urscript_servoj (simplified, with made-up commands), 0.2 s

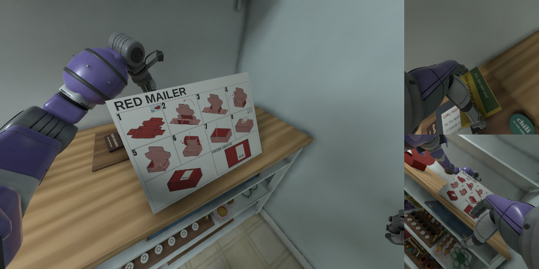R joints 25 46 35 126 116 -88 -42, 351 -241 127, 16 47 -87, 27 82 50, 67, tips 15 6 124, 21 88 126, 4 88 125, -13 88 121. L joints 90 60 -32 87 50 -96 60, 580 445 132, 4 -21 -98, -66 -74 13, 96, tips 16 22 118, 21 -111 121, 4 -110 122, -13 -110 120. Torso joints 366. Base. Head 26 40. Camera 182 37 394, 69 33 -64, 43 -90 0
right: servoj([0.4366, 0.8052, 0.6100, 2.1990, 2.0249, -1.5299, -0.7386])
right: rq_move(78)
right: set_thumb([0.015, 0.006, 0.124])
right: set_index([0.021, 0.088, 0.126])
right: set_middle([0.004, 0.088, 0.125])
right: set_ring([-0.013, 0.088, 0.121])
left: servoj([1.5782, 1.0530, -0.5626, 1.5193, 0.8649, -1.6747, 1.0450])
left: rq_move(0)
left: set_thumb([0.016, 0.022, 0.118])
left: set_index([0.021, -0.111, 0.121])
left: set_middle([0.004, -0.110, 0.122])
left: set_ring([-0.013, -0.110, 0.120])
set_torso([0.366])
set_base([0.000, 0.000, 0.0000])
set_head([0.4493, 0.6989])

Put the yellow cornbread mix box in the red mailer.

right: servoj([0.4359, 0.8049, 0.6110, 2.1996, 2.0248, -1.5303, -0.7384])
left: servoj([1.4879, 1.1657, -0.5166, 1.6380, 0.9583, -1.6142, 0.9412])
left: set_thumb([0.013, 0.013, 0.121])
left: set_index([0.020, -0.096, 0.125])
left: set_middle([0.005, -0.106, 0.123])
left: set_ring([-0.012, -0.103, 0.122])
set_base([0.000, 0.000, -0.0003])
